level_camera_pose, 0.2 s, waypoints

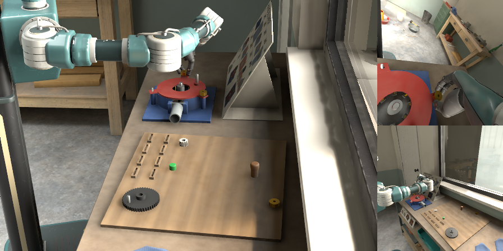R -36 830 1936, 0 100 -1, -70 1 71, 17, tips 15 30 124, 24 63 125, 6 62 126, -10 40 60, -21 40 54. Base. Camera 906, -1 47 88, 100 3 0
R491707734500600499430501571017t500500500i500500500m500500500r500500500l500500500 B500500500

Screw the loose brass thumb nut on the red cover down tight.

R491707734499600500469500595003t502516495i499492498m500490496r500501497l500500499
